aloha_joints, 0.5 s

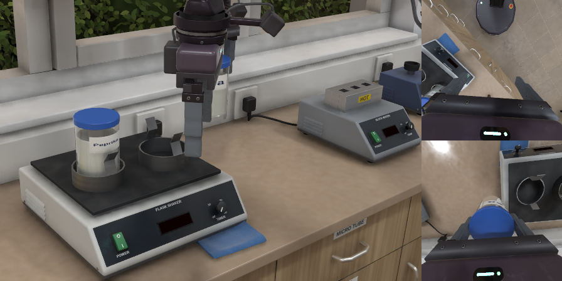R joints -34 128 10 80 -65 35 149, 477 -532 262, 1 0 -100, 71 70 1, 83. L joints 149 0 -132 101 -37 51 -167, 443 -16 342, 0 0 -100, 0 100 0, 110. Torso joints 877. Camera 361 759 662, 8 -91 -40, -99 -10 4
[2.601, -0.001, -2.310, 1.762, -0.648, 0.888, -2.918, 1.00, -0.587, 2.227, 0.169, 1.399, -1.129, 0.610, 2.593, 0.76, 0.877]

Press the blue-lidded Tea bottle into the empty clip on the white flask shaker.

[2.601, -0.001, -2.308, 1.762, -0.649, 0.887, -2.916, 1.00, -0.696, 2.392, 0.398, 1.363, -1.211, 0.678, 2.737, 0.67, 0.877]
